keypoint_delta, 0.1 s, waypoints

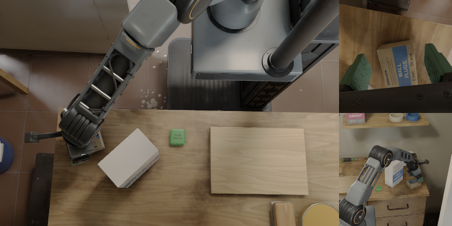R -240 863 114, -34 94 -10, -33 -1 94, 86. Camera 924, 1 98 22, 100 -1 0

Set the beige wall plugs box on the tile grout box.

R504534502487500532509500466
